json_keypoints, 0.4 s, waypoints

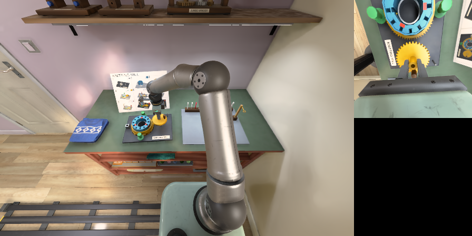R 526 271 129, 0 0 -100, 100 7 0, 21. Base. Head 0 50. Camera 10 150 724, 64 0 -77, 0 -100 0
{"arm": {"points": [526.5, 271.3, 248.9, 505.6, 269.8, 128.9, 546.7, 272.7, 128.8]}, "base": [0.0, 0.0, 0.000], "head": [0.002, 0.873]}

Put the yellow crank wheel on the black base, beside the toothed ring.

{"arm": {"points": [526.1, 271.2, 228.4, 507.7, 269.9, 108.5, 543.9, 272.5, 108.4]}}
